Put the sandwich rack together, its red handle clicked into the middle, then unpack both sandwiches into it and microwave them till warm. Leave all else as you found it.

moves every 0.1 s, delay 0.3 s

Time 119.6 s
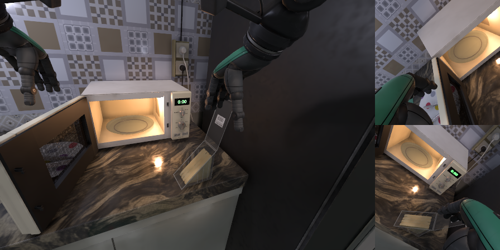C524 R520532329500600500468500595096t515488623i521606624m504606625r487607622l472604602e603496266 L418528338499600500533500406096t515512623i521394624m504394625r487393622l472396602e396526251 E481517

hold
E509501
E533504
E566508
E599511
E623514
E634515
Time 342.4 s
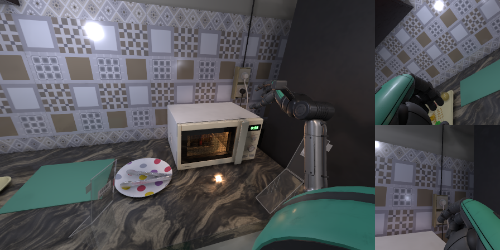C523 R562536396457551574534433566048t515504624i515589625m506544574r490540566l478539559e574601300 L389564269478587545537550422026t515473624i521433626m504433625r488432622l472430609e403542144 E460521

R461499478502485489500
R461500478502485489500
R460499478502485490500
R460499479502485490500
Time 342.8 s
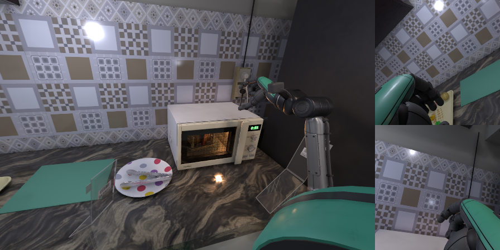C523 R546534386449556566508427568048t515504624i515589625m506544574r490540566l478539559e577600299 L389564269478587545537550422026t515473624i521433626m504433625r488432622l472430609e403543144 E460521

R461500479501484489500
R461499479501484489500
R461499479502485490500
R460499479502485490500
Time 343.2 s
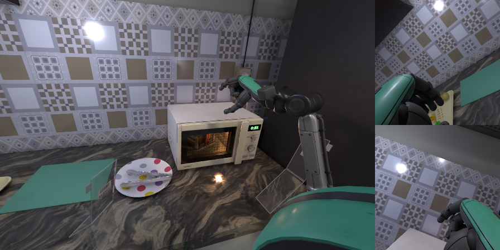C523 R529535376446562556482426565048t515504624i515589625m506544574r490540566l478539559e580597300 L389564269478587545537550422026t515473624i521433626m504433625r488432622l472430609e403543144 E460521

R460499478502485490500e510477515
R461499479502485490500
R468499482501488492500
R476498487501491494500
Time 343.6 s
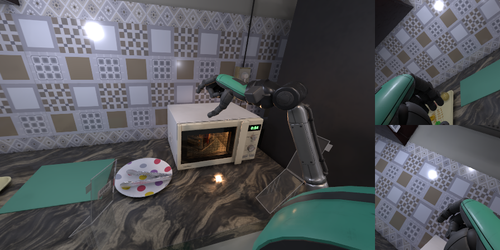C523 R512535367445570545456430556048t515504624i515589625m506544574r490540566l478539559e583590305 L389564269478587545537550422026t515473624i521433626m504433625r488432622l472430609e403543144 E460521

R487499493501495497500
hold
hold
hold
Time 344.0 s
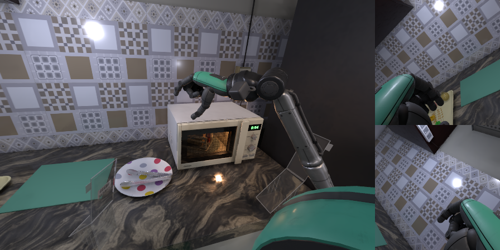C523 R498535358447576537438436544048t515504624i515589625m506544574r490540566l478539559e587580311 L389563269478587545537550422026t515473624i521433626m504433625r488432622l472430609e403542143 E460521

hold
hold
hold
hold
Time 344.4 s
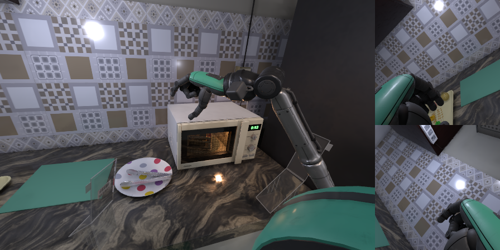C523 R497535358447577537437436543048t515504624i515589625m506544574r490540566l478539559e587579311 L389563269478587545537550422026t515473624i521433626m504433625r488432622l472430609e403542143 E460521

hold
hold
hold
hold
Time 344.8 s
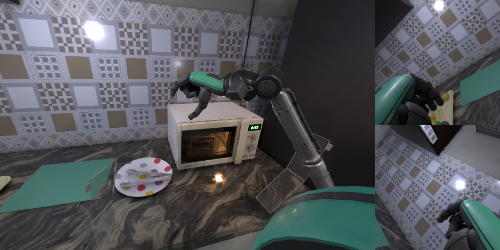C523 R497535358447577537437436543048t515504624i515589625m506544574r490540566l478539559e587579311 L389563269478587545537550422026t515473624i521433626m504433625r488432622l472430609e403542143 E460521

hold
hold
hold
hold
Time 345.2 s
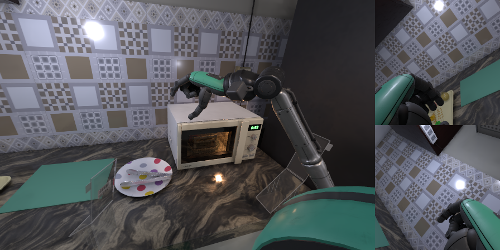C523 R497535358447577537437436543048t515504624i515589625m506544574r490540566l478539559e587579311 L389563269478587545537550422026t515473624i521433626m504433625r488432622l472430609e403542143 E460521

hold
hold
hold
hold
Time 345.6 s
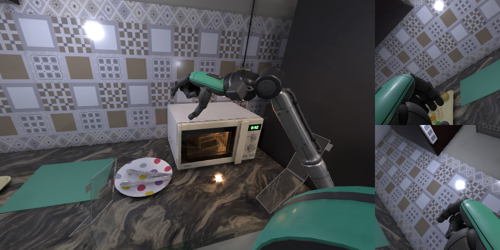C523 R497535358447577537437436543048t515504624i515589625m506544574r490540566l478539559e587579311 L389563269478587545537550422026t515473624i521433626m504433625r488432622l472430609e403542143 E460521

hold
hold
hold
hold
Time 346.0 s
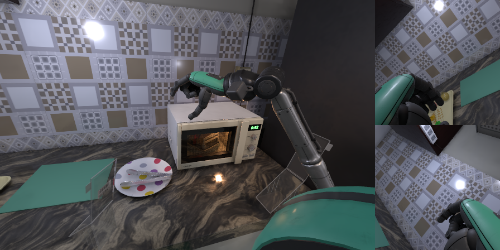C523 R497535358447577537437436543048t515504624i515589625m506544574r490540566l478539559e587579311 L389563269478587545537550422026t515473624i521433626m504433625r488432622l472430609e403542143 E460521

hold
hold
hold
hold
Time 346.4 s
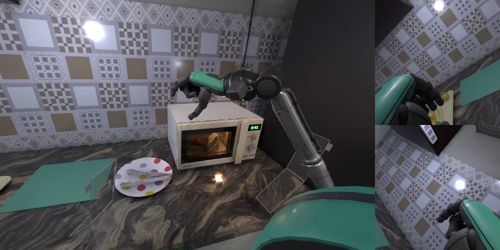C523 R497535358447577537437436543048t515504624i515589625m506544574r490540566l478539559e587579311 L389563269478587545537550422026t515473624i521433626m504433625r488432622l472430609e403542143 E460521

hold
hold
hold
hold
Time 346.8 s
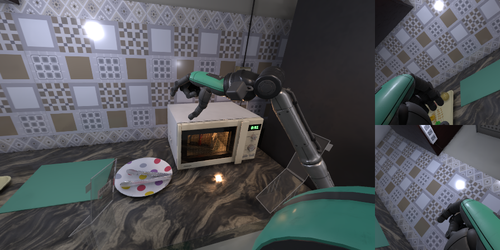C523 R497535358447577537437436543048t515504624i515589625m506544574r490540566l478539559e587579311 L389563269478587545537550422026t515473624i521433626m504433625r488432622l472430609e403542143 E460521

hold
hold
hold
hold
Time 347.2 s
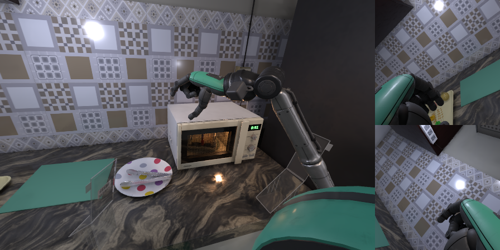C523 R497535358447577537437436543048t515504624i515589625m506544574r490540566l478539559e587579311 L389563269478587545537550422026t515473624i521433626m504433625r488432622l472430609e403542143 E460521

hold
hold
hold
hold
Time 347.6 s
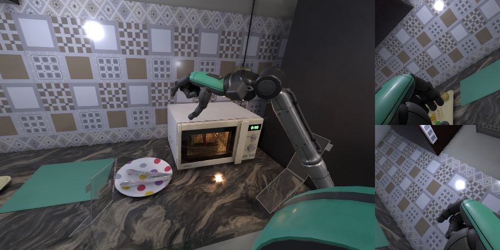C523 R497535358447577537437436543048t515504624i515589625m506544574r490540566l478539559e587579311 L389563269478587545537550422026t515473624i521433626m504433625r488432622l472430609e403542143 E460521

hold
hold
hold
hold
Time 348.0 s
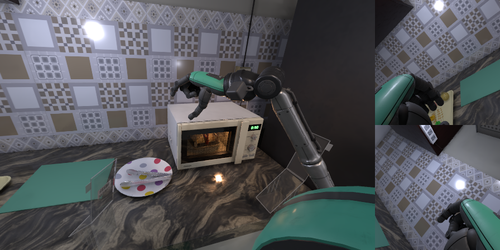C523 R497535358447577537437436543048t515504624i515589625m506544574r490540566l478539559e587579311 L389563269478587545537550422026t515473624i521433626m504433625r488432622l472430609e403542143 E460521

hold
hold
hold
hold
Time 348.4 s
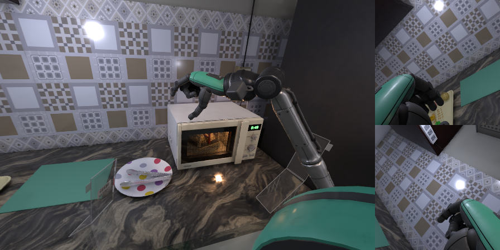C523 R497535358447577537437436543048t515504624i515589625m506544574r490540566l478539559e587579311 L389563269478587545537550422026t515473624i521433626m504433625r488432622l472430609e403542143 E460521

hold
hold
hold
hold
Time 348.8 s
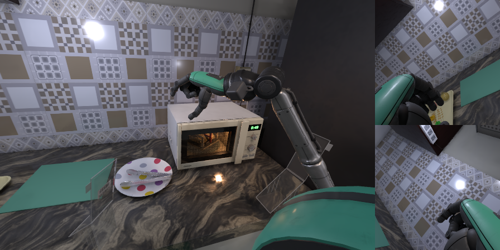C523 R497535358447577537437436543048t515504624i515589625m506544574r490540566l478539559e587579311 L389563269478587545537550422026t515473624i521433626m504433625r488432622l472430609e403542143 E460521

hold
hold
hold
hold
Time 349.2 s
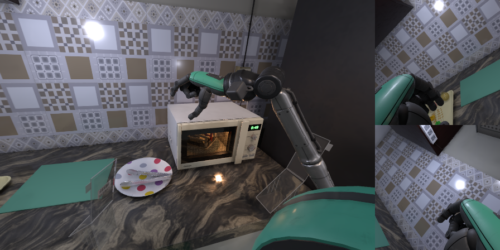C523 R497535358447577537437436543048t515504624i515589625m506544574r490540566l478539559e587579311 L389563269478587545537550422026t515473624i521433626m504433625r488432622l472430609e403542143 E460521

hold
hold
hold
hold
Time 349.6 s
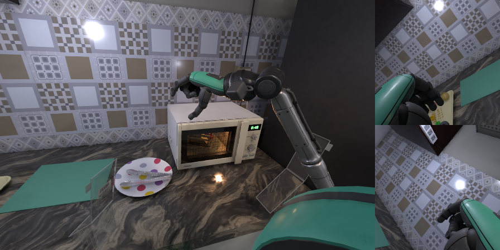C523 R497535358447577537437436543048t515504624i515589625m506544574r490540566l478539559e587579311 L389563269478587545537550422026t515473624i521433626m504433625r488432622l472430609e403542143 E460521

hold
hold
hold
hold
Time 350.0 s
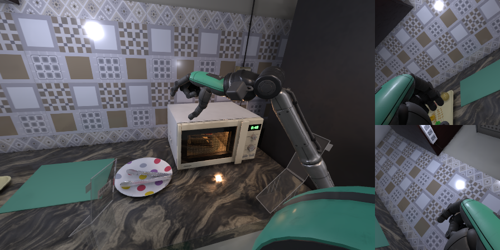C523 R497535358447577537437436543048t515504624i515589625m506544574r490540566l478539559e587579311 L389563269478587545537550422026t515473624i521433626m504433625r488432622l472430609e403542143 E460521

hold
hold
hold
hold
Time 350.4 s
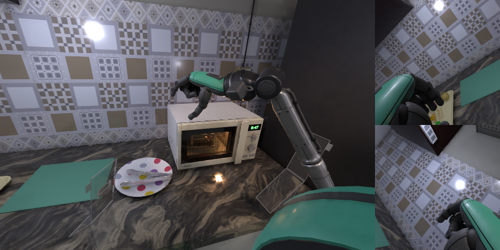C523 R497535358447577537437436543048t515504624i515589625m506544574r490540566l478539559e587579311 L389563269478587545537550422026t515473624i521433626m504433625r488432622l472430609e403542143 E460521

hold
hold
hold
hold
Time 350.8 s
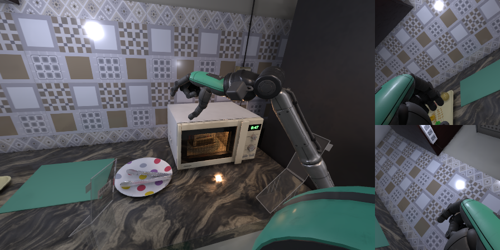C523 R497535358447577537437436543048t515504624i515589625m506544574r490540566l478539559e587579311 L389563269478587545537550422026t515473624i521433626m504433625r488432622l472430609e403542143 E460521

hold
hold
hold
hold
